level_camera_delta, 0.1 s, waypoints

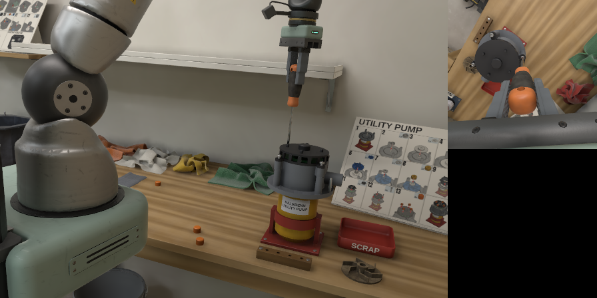R 176 54 928, -1 100 1, -37 -1 93, 31. Base. Camera 448, 2 25 97, 100 -7 0

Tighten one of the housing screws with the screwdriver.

R499504500499500500491 B500500500
